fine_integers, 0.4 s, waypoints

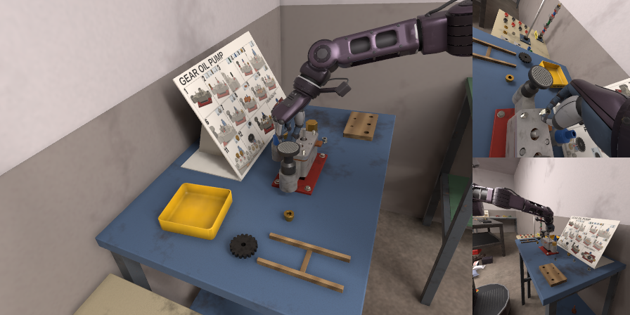R 574 -299 113, 0 2 -100, 64 77 2, 2, tips 13 30 104, 13 51 105, 6 38 52, -9 36 47, -18 35 43. Base. Camera 374 302 518, 41 -71 -57, -89 -44 -10
57410,-29885,11319,-10673,-29451,-351,211,1314,2974,10437,1304,5080,10490,556,3810,5234,-859,3598,4725,-1827,3531,4263,0,0,0

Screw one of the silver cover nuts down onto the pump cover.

57410,-29885,10519,-10689,-29451,-346,0,1448,3734,10236,1484,4267,10271,551,3761,5307,-888,3536,4715,-1795,3533,4252,-2,15,-5
